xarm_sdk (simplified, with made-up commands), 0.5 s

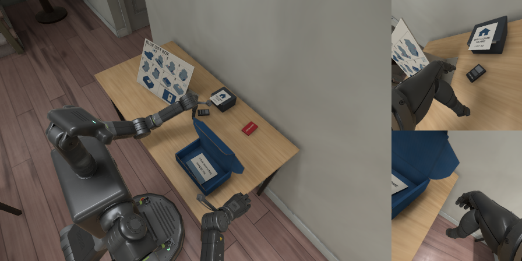R 423 -305 123, 20 3 -98, 97 11 21, 73, tips 15 3 124, 21 91 125, 4 91 125, -12 91 121, -27 92 108. L 590 259 91, 4 2 -100, -63 -78 -4, 96, tips 15 17 120, 21 -108 123, 4 -112 122, -13 -112 119, -28 -109 99. Base. Camera 146 -445 1091, 30 48 -83, 83 -55 -1
right.set_servo_cartesian([423.3, -304.6, 123.0, 168.1, -0.1, 96.6])
right.set_gripper_position(646)
right.move_thumb(15.4, 2.9, 124.2)
right.move_index(21.0, 90.7, 125.1)
right.move_middle(4.3, 91.0, 125.1)
right.move_ring(-12.5, 91.2, 121.5)
right.move_little(-27.1, 92.4, 108.1)
left.set_servo_cartesian([589.9, 259.3, 91.4, -177.6, -0.8, -39.0])
left.set_gripper_position(850)
left.move_thumb(14.8, 17.4, 119.8)
left.move_index(20.8, -107.9, 123.3)
left.move_middle(4.0, -111.8, 122.3)
left.move_ring(-12.7, -111.8, 119.1)
left.move_little(-27.9, -109.4, 98.5)
base.move(0.0, 0.0, 0.0)

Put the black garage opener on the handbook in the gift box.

right.set_servo_cartesian([423.7, -304.5, 122.9, 168.1, -0.2, 96.6])
right.move_thumb(15.4, 3.5, 124.2)
right.move_index(21.0, 90.9, 125.1)
right.move_middle(4.4, 91.1, 125.1)
right.move_ring(-12.4, 90.4, 121.7)
right.move_little(-27.2, 92.1, 108.3)
left.set_servo_cartesian([645.2, 276.9, 48.1, -179.3, 0.3, -30.8])
left.move_thumb(14.8, 17.9, 119.6)
left.move_index(21.5, -111.8, 120.4)
left.move_ring(-12.6, -111.0, 119.3)
left.move_little(-27.9, -110.0, 98.3)
base.move(-0.1, -0.1, 0.0)
